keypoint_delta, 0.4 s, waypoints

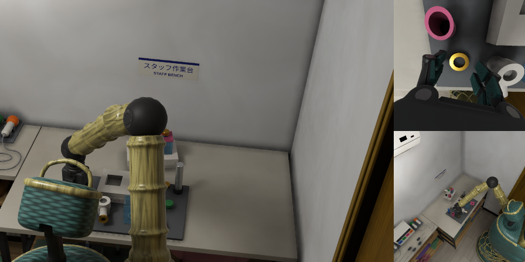R -320 1423 1497, 0 100 0, 94 0 -33, 66. Camera 1481, 4 59 81, 100 -7 0

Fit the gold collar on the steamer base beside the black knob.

R499529501501500501501499501
